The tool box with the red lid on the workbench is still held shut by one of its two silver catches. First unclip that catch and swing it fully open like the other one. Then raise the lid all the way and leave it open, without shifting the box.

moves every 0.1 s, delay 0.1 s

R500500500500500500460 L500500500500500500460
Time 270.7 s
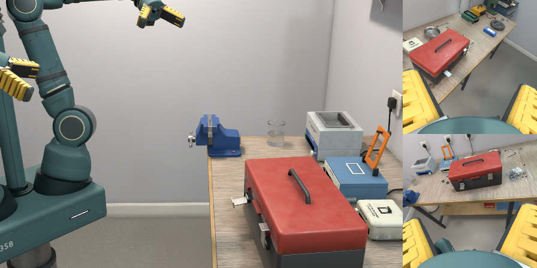C522 R412567491586546521518511402087e290551505 L473553596546546424417492445087e374541599

R508504499500500501460 L508503495500500500460
R522510498499501502460 L520507486500500500460
R538517496498502503500 L534513476
R550523495497503503460 L544518469
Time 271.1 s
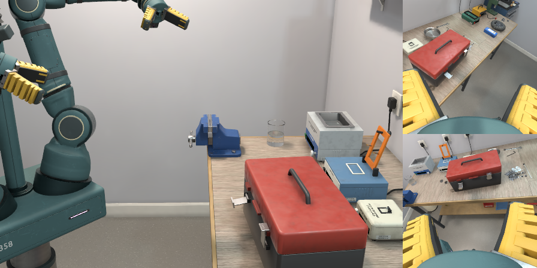C522 R418570490586547520517511402065e293548504 L478555592546546424417492445087e377540599

R556527495497503503460 L548522464
R555528495497503503463 L546524463
R554528496497503503500 L544526463
R555529496496503502500 L544528462500499500460
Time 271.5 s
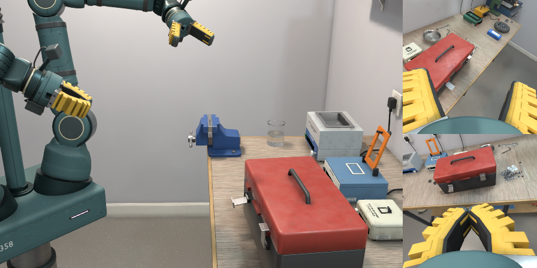C522 R440581488584552515513507401000e314540496 L497564578545546423416492446069e390537601

R555529496497502502500 L542530462500499500460
R555530497497502502500 L540532461501498500460
R554531497 L539534461502495500460
R553532498497501501500 L537536461502492501460
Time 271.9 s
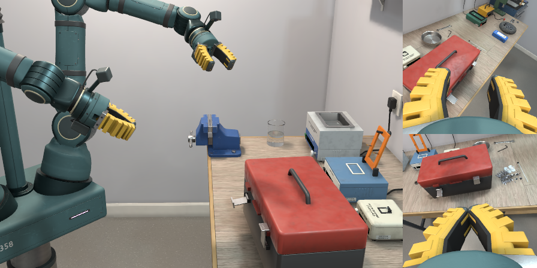C522 R463593487582556510510503401000e340537488 L514577562546547425417492444048e407536602

R553533497497501501500 L535538462503490502500
R553533500498501501500 L533539462503490502460
R552535500498501501500 L532541462504490501477
R550536501 L530543462504489502500
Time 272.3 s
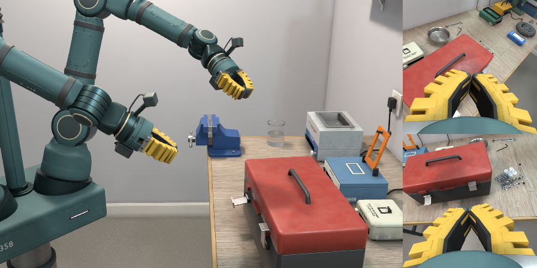C522 R485607486581558508509501400000e366541485 L528592546554551433425492434000e424537601

R549539501499500500500 L528545462504488502500
R548541501499500500500 L527547463504488502500
R546542503 L526548465505487502500
R544543505 L524549468505486503500
